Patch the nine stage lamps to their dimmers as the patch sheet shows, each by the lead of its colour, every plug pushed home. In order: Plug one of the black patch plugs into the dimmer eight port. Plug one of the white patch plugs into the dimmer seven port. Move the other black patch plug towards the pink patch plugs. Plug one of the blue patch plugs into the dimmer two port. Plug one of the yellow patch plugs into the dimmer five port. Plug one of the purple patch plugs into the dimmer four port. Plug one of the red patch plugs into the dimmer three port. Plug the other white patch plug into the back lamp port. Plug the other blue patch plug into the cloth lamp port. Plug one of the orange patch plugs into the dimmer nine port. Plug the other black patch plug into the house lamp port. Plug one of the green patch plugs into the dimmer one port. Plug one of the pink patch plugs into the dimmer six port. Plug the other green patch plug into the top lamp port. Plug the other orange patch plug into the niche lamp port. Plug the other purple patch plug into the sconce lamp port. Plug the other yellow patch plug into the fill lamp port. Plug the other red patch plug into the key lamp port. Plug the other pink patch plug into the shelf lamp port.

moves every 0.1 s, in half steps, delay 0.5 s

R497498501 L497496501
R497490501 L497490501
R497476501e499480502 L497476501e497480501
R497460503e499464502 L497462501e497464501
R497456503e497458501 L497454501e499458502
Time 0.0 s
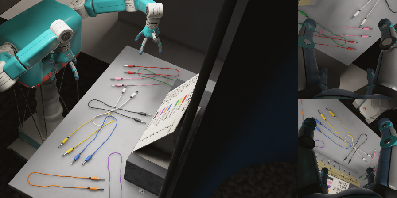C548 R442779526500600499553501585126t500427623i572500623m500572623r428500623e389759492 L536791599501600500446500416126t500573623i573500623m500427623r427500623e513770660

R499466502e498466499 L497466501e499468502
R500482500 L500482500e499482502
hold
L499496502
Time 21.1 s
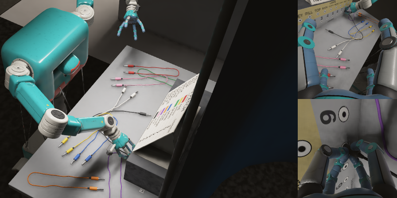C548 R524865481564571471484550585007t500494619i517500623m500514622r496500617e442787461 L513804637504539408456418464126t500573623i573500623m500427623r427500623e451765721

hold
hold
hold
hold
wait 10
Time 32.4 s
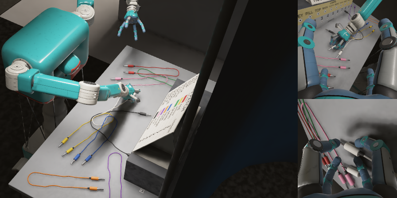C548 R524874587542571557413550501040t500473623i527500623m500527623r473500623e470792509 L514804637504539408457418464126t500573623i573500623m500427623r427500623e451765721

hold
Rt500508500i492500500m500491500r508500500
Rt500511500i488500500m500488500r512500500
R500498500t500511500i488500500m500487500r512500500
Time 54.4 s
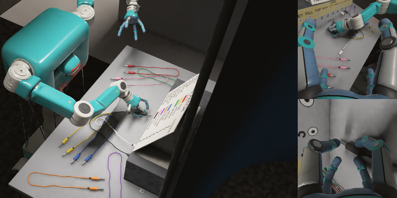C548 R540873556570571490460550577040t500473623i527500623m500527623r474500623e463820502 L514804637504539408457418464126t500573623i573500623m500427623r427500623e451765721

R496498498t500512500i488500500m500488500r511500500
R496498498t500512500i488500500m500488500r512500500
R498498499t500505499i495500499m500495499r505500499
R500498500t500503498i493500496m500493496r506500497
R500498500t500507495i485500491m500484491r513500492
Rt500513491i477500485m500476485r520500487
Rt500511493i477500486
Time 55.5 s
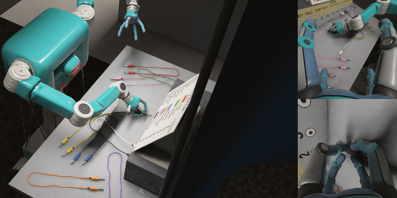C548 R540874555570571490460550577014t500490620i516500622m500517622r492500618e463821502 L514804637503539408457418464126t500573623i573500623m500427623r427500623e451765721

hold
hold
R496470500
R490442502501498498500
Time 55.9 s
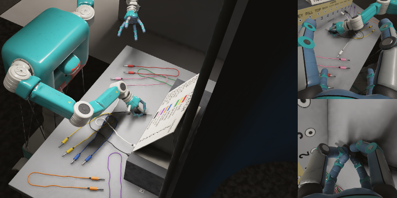C548 R540874555570571490460550577011t500492618i515500621m500517622r496500616e463821502 L514804637503539408457418464126t500573623i573500623m500427623r427500623e451765721

R474422509501492498500
R457418514500482500500
R441424516500470500500
R431438518500458500500
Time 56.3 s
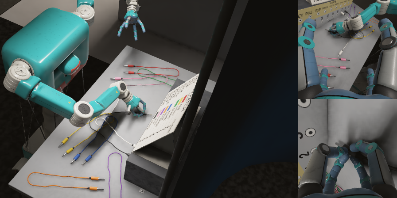C548 R539870555570571491460550577011t500492618i515500621m500517622r496500616e463820502 L514804637503539408457418464126t500573623i573500623m500427623r427500623e451765721

R423454521500452500500
R420466524500452500500
R417478525500452500500
R417488525500450500500
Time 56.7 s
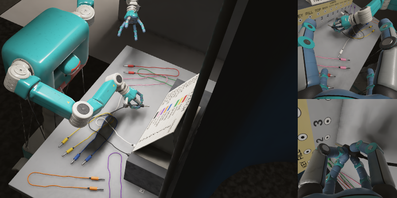C548 R531856558571570500450550571011t500492618i515500621m500517622r496500616e463812493 L514804637503539408457417464126t500573623i573500623m500427623r427500623e451765721

R418498523500450500500
R418506523500452500500
R417516525500452500500
R417524525500452500500
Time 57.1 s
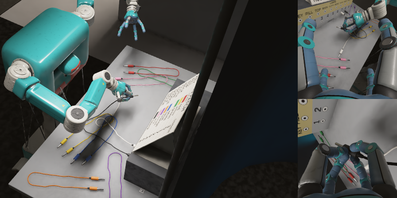C548 R514849564567570525429550549011t500492618i515500621m500516622r496500616e459807482 L514804637503539408457417464126t500573623i573500623m500427623r427500623e451765721

R422536525500454500500
R427548523500458500500
R437562519500470500500
R450570515500484500500
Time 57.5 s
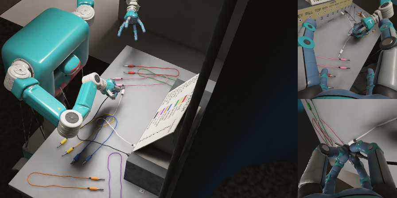C548 R493852571551570549415550516011t500492618i515500621m500516622r496500616e454806475 L514804637503539408457418464126t500573623i573500623m500427623r427500623e451765721

R469564511500492500500
R485550504
R495526502
hold
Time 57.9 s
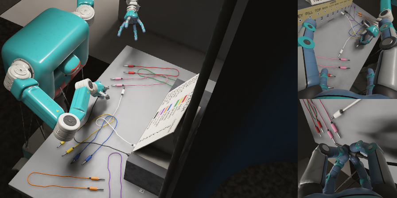C548 R480862575537571560414550495011t500492618i515500621m500516622r496500616e451810473 L514804637503539408457418464126t500573623i573500623m500427623r427500623e451765721

R500498500
hold
hold
R500500500
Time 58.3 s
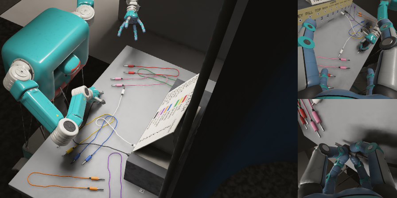C548 R475873577535570562414550492011t500492618i515500621m500516622r496500616e449819474 L514804637504539408457418464126t500573623i573500623m500427623r427500623e451765721

R500502500t500501499i484500491m500483490r502500498
Rt500491503i497500498m500496497r490500504
Rt500483505i509500501m500508501r479500507
Rt500483505i511500502m500510501r479500507
Ri511500501m500510501
R498492499i507500501m500506501
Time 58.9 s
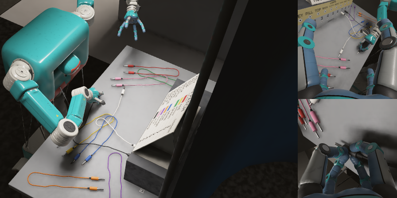C548 R475874577535571562414550492011t500492618i515500621m500516622r496500616e449820474 L514804637504539408457418464126t500573623i573500623m500427623r427500623e451765721

R498488499i502500500m500502500
R500476500
R500462500
R499442502
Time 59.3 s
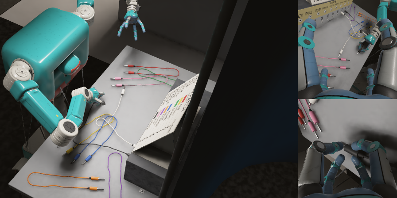C548 R475874577535570562414550492037t500475623i525500623m500525623r476500623e449820474 L514804637504539408457418464126t500573623i573500623m500427623r427500623e451765721

R497430501
R498450499
hold
hold
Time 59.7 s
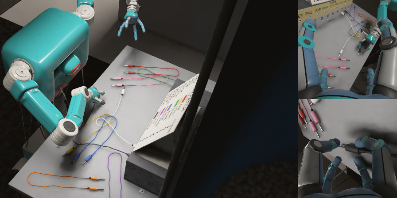C548 R475870576535570562414550492041t500473623i527500623m500527623r474500623e450817473 L514804637504539408457418464126t500573623i573500623m500427623r427500623e451765721

hold
R499496502
hold
R501496503
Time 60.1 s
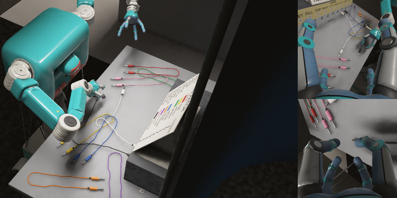C548 R475860576535571561414550492041t500473623i527500623m500527623r474500623e452809473 L514804637504539408457418464126t500573623i573500623m500427623r427500623e451765721

hold
R499496502
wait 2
R497470488499502502500
R494450478500502504500
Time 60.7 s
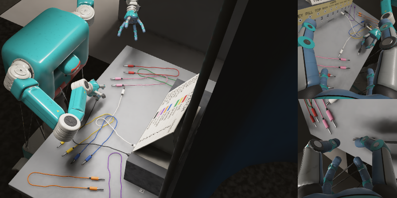C548 R475860577535571562414550492041t500473623i527500623m500527623r474500623e452809473 L514804637503539408457418464126t500573623i573500623m500427623r427500623e451765721

R494462484
R496484494
hold
hold
hold
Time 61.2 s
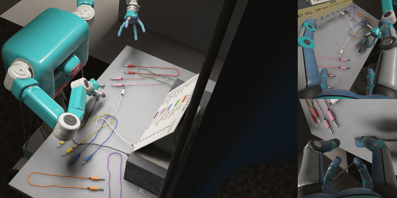C548 R475855574535571561413549493041t500473623i527500623m500527623r474500623e452804471 L514804637503539408457418464126t500573623i573500623m500427623r427500623e451765721

hold
hold
R500498500
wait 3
B500500505
B500500518
B500500536
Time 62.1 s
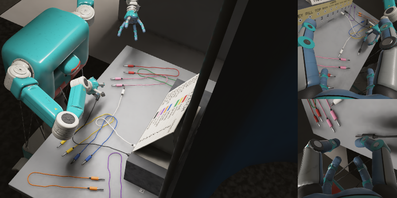C548 R474853574534571561413549493041t500473623i527500623m500527623r474500623e451802470 L514804637504539408457418464126t500573623i573500623m500427623r427500623e451765721

R497496503 B500501552
L498498504 B500502560
B500503562
B500504556
B500506542
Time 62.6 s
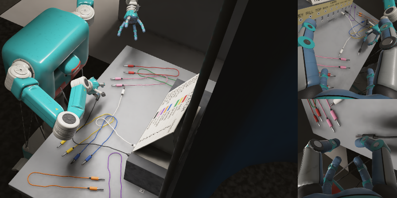C548 R475853575532571562413548490041t500473623i527500623m500527623r474500623e457802472 L512804640506539408458418462126t500573623i573500623m500427623r427500623e444765722

R500498500 B500508523
hold
L502496496
hold
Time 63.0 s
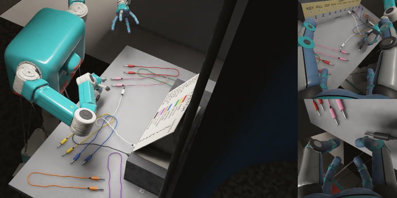C548 R476853585522571567416549476041t500473623i527500623m500527623r474500623e475802480 L502804655522539410465418456126t500573623i573500623m500427623r427500623e421765724

R498496499
hold
hold
hold
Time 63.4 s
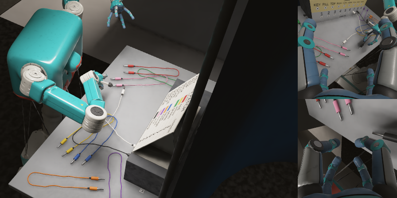C548 R476853588518571568417548471041t500473623i527500623m500527623r474500623e479802482 L498804659527539412467417454126t500573623i573500623m500427623r427500623e416765724

R499480487495516517500 B500500500
R499464471489530535500
R499460462487536540500
R506466457484540541500
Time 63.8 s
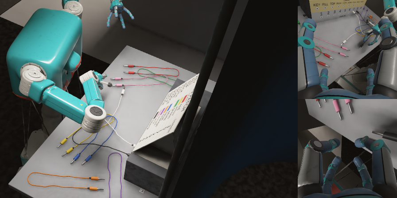C548 R475853588518571568418548471041t500473623i527500623m500527623r474500623e479802482 L498804659527539412467418454126t500573623i573500623m500427623r427500623e415765724

R507470453485542539500
R507472453484542537500
R505476452482542536500
R507478453483542534500
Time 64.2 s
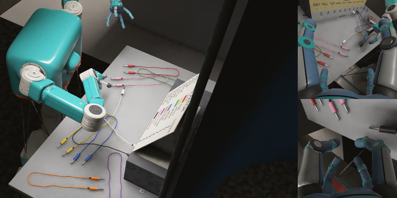C548 R474849584515577562408533481041t500473623i527500623m500527623r474500623e478794480 L497804660527539412467418454126t500573623i573500623m500427623r427500623e415765724

R507482453482544531500 L500498500
R506484450480546531500
R508484451481546529500
R508486451480548526500
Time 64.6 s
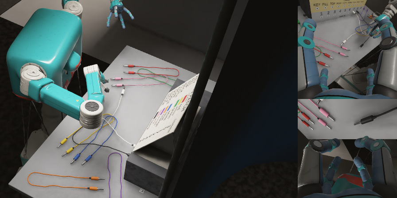C548 R476844573509587549401505510041t500473623i527500623m500527623r474500623e476785476 L497804659527539412467418454126t500573623i573500623m500427623r427500623e415765724

R508488451479548524500
R509490449477548523500
R506490450476548520500
R506492450474548519500e490468498
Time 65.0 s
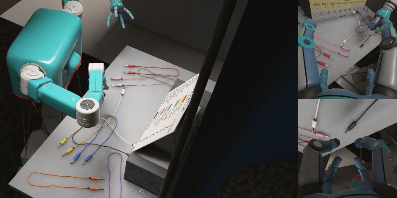C548 R478840561501594533414484548041t500473623i527500623m500527623r474500623e473779472 L497804659527539412467418454126t500573623i573500623m500427623r427500623e415765724

R507494449473548517500e491470500
R509494449474550515500
R508496451473550512500
R508498451471548511500
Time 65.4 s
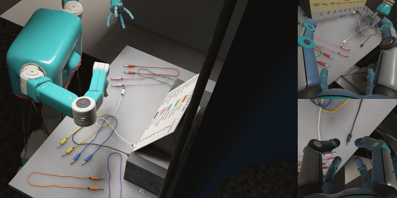C548 R480839551495598520436481575041t500473623i527500623m500527623r474500623e470775470 L497804659527539412467418454126t500573623i573500623m500427623r427500623e415765724

R508498451470548509500
R506500450469548506500
R507502449468550504500
R507502449469548502500
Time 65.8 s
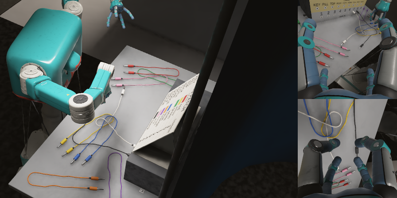C548 R481838540487599505470491595041t500473623i527500623m500527623r474500623e468770469 L497804659527539412467418454126t500573623i573500623m500427623r427500623e415765724

R506504450468548499500
R506506450466548498500e501488507
R508508451467546496500e502488510
R507508453465544496500
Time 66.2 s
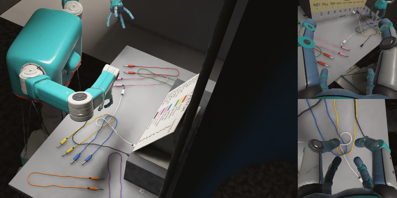C548 R483839527479597487511516598041t500473623i527500623m500527623r474500623e468767470 L497804659527539412467418454126t500573623i573500623m500427623r427500623e415765724

R505512452464544493500
R505514452463544490500
R504516451464544489500
R504518451462542488500
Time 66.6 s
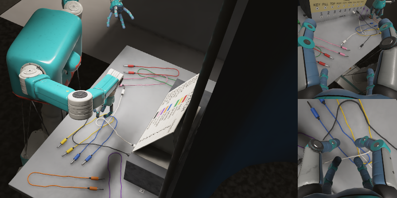C548 R484840516473592472544538581041t500473623i527500623m500527623r474500623e468765471 L497804659527539412467418454126t500573623i573500623m500427623r427500623e415765724

R503524453461540485500
R504528456461538485500
R501534457463536484500
R498542460467530486500
